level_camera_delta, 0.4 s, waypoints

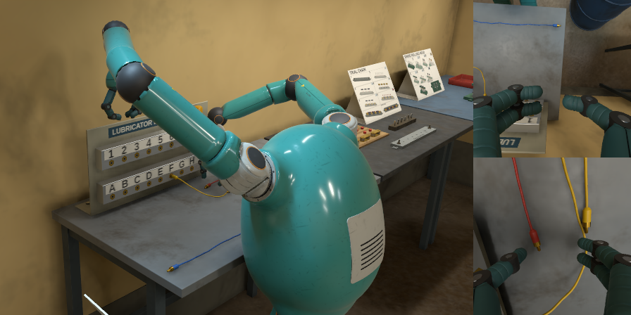R -46 813 1877, -3 100 -4, 78 0 -62, 70, tips 0 -44 144, 12 43 145, -12 43 145. L -291 476 1489, 9 99 -9, -66 -1 -75, 24, tips 0 22 129, 12 -20 130, -12 -20 130. Base. Camera 861, 2 36 93, 100 -5 0

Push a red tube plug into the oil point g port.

R500497501500498503494t500504496i500495493m500495493 L500500500500500500499t500500500i500500500m500501500 B500500500
